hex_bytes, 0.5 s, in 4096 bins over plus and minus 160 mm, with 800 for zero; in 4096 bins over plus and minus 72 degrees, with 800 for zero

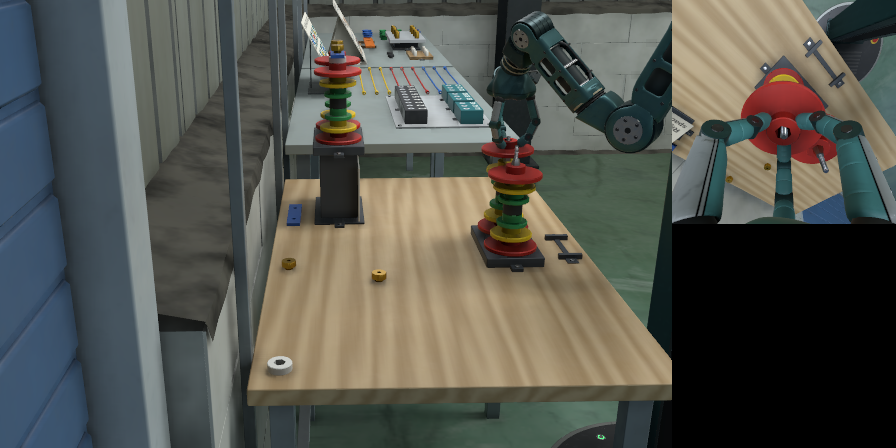R 362 414 1631, 1 100 0, 27 0 -96, 33, tips 0 -26 152, 21 12 152, -22 12 152. Base. Camera 650, 0 35 94, 100 1 0

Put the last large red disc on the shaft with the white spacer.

7FE8018B1800800800C2C80075283C8C488285C73F88185A800800800
